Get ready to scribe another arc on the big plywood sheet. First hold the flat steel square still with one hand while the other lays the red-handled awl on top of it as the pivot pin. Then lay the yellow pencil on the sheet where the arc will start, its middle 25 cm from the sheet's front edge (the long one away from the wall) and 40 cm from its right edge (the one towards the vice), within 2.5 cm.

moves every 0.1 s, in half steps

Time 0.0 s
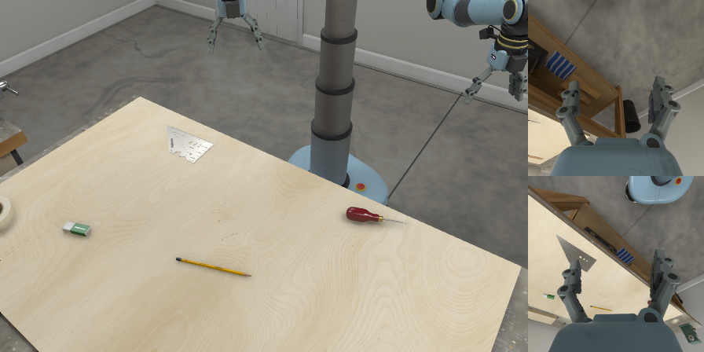C544 R472632506499600501599500516104e414581560 L632656476501600500599499517104e619623550

R500500500500500500460 L500500500500500500460
R496496495500496500460 L489500491497494505460
R488494484500490500460 L472502477493486512460
R478488469500480500460 L446502461490474522460
R467486456499474502460 L423502445489464533460
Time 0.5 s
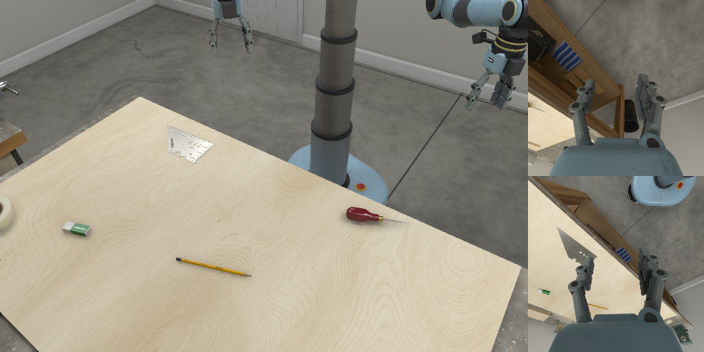C544 R469630502499600501597500525064e413579559 L624656470490599495595511529060e618623549

R460482445497466501460 L402496434490454543460
R453478437497460501460 L388488426492446551460
R448474429496456500460 L381476426497440558468
R445474426496456500472 L379468430502440563500
R447476427496456500500 L383456434509440565500
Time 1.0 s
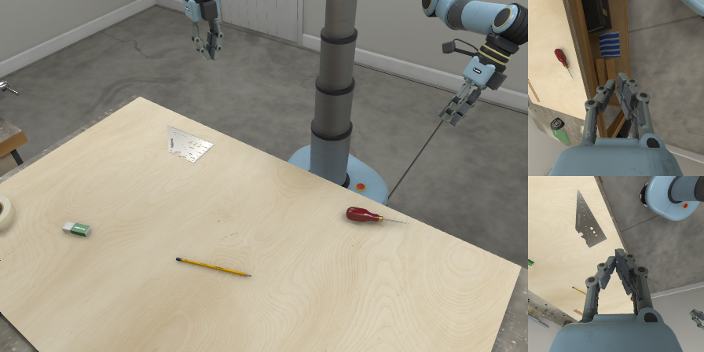C544 R456625485501600499582500557000e413577554 L596652452453586478557548567003e613618543

R451476429496458500500 L387450439516442566500
R454478435495460502500 L394442443522446567500
R457480442495464502500 L403440448526450568500
R465484453496470503500 L411432450533452569500
R471486458496476503500 L418432454537454569500
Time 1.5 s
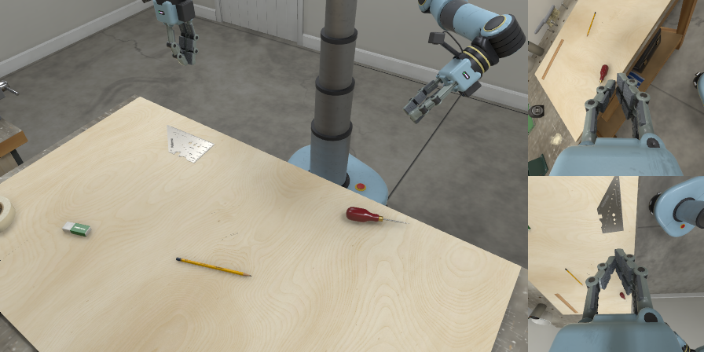C544 R445619471503600496560501580000e420586546 L571637438424556467492543590003e608614537

R477490467496480503500 L428430457538460567500
R481492476497486501500 L438434463538464563500
R489494487499492502500 L451442468536472555500
R496496495499496502500 L464456478529480542500
L480472487518488526500
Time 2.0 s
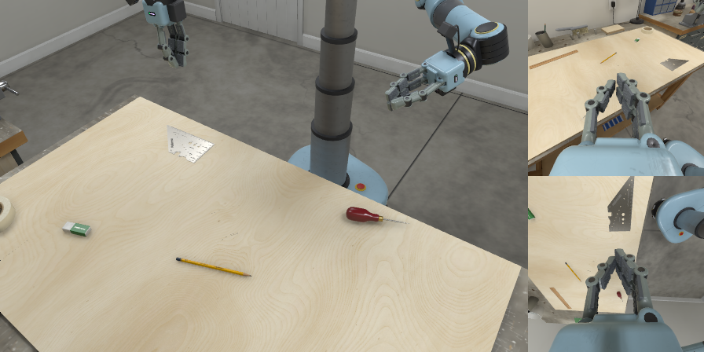C544 R442618466503600496552502585000e423588542 L557624430414530459458503591003e604610533

L492486493507494513500
L498496499
hold
hold
hold
R500506500e501508498 L502506501e500508500
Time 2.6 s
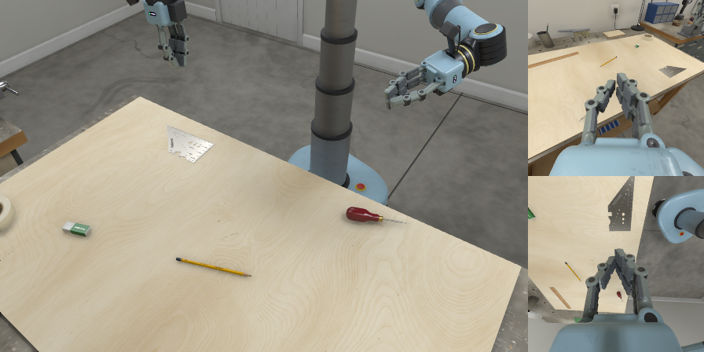C544 R442618466502600495552503585000e423588542 L557623430413527458457500590003e603610533

R500516500e501518498 L502516501e500518500
R500530500e500530500 L500530500e500532500
R500538500e500538500 L500538500e499542502
R501550503e499546502 L499550502e499548502
R501556503e501550503 L499558502e500548500
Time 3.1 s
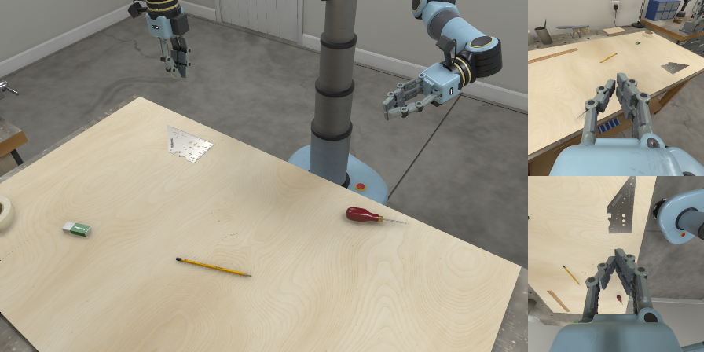C544 R442625466502600495552503585000e423596542 L557630430413527458457500590003e603618533

R502552501e499548502 L500554500e500548500
R500548500e500546500 L502548501e500548500
R500546500e497544501 L502544501e500548500
R499546502e497544501 L501546503e500548500
R500544500e497544501 L500546500e498548499
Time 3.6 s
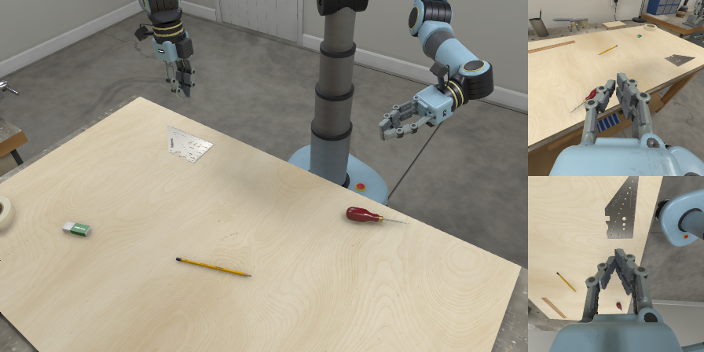C544 R442638466502600495552503585000e422608542 L557643430413527458457500590003e603630533

R500546500e498544499 L500546500e498548499
R500546500e497542501 L500546500e498548499
R499542502e496540500 L499540502e497548501
R501544503e496540500 L499544502e497548501
R501544503e497540501 L500544500e498548499
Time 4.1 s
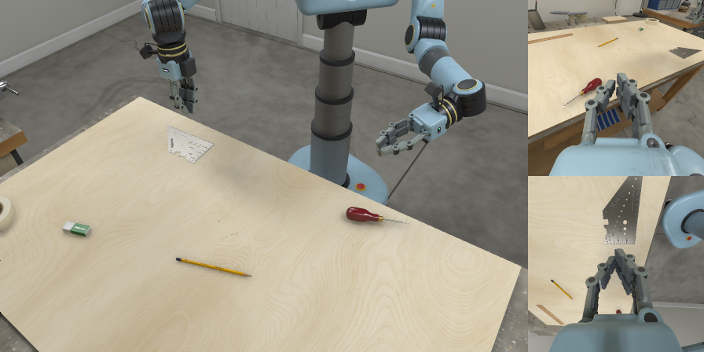C544 R442650466502600495552503585000e422618542 L557655430413527458457500590003e603642533

R502546501e497542501 L502546501502500501500e500548500
R500542500e496540500 L502542501e498548499
R499542502e496538500 L502542501e497550501
R499542502e496538500 L500542500e497550501
R502540501e494536499 L500538500e497550501
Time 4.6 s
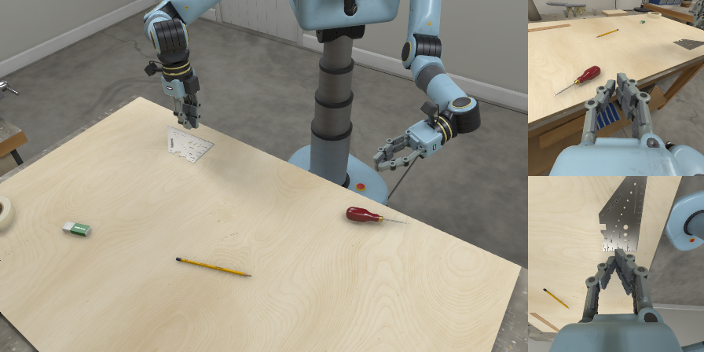C544 R442661466502600495552503585000e420628543 L557666430413527458457499590003e603655533

R502530501e492532498 L499530502e496548500
R499518502e494520499 L499518502e497534501
R499506502 L500506500498500499500
hold
hold
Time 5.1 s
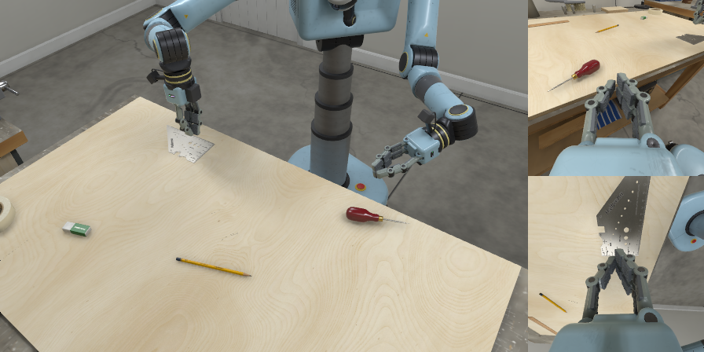C544 R442667466502600495552503585000e419632542 L557671430413528458457500590003e602662533

hold
hold
R500504500
R496520495503500502500
R492540493505500503500
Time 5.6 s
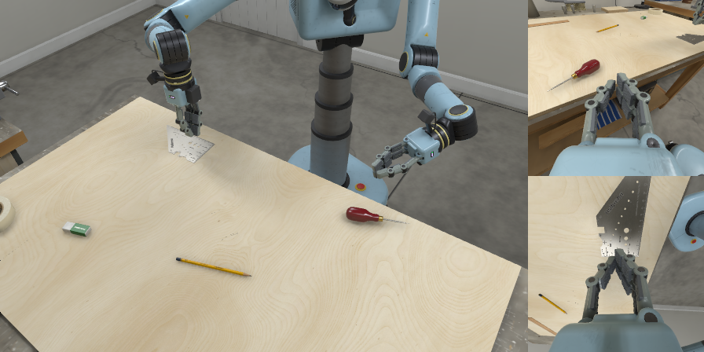C544 R442668466502600496552502585000e420634542 L557672430413528458457500590003e603662533

R491552491505500503500 L500500500
R492552493505500503500
R495544497
R497534498501500503500
R498526499
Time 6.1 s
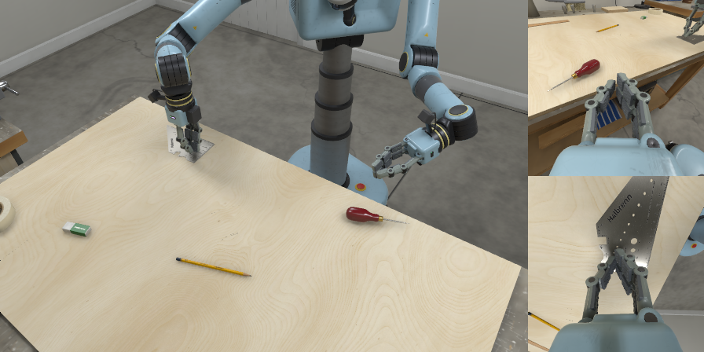C544 R440679465501600500552500586000e426643541 L557672430413528458457500590003e602662533

R500518500
R502514501
R502516501
R502518501
hold
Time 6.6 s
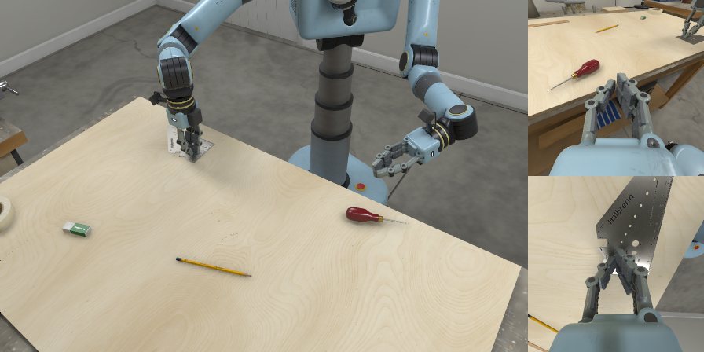C544 R440682465499600499552501586000e427644541 L557672430413527458457500590003e603662533

hold
R498516495
R494516485501502498500 L498500499
R487516465
R483518445500502500500
R487518426500504500500
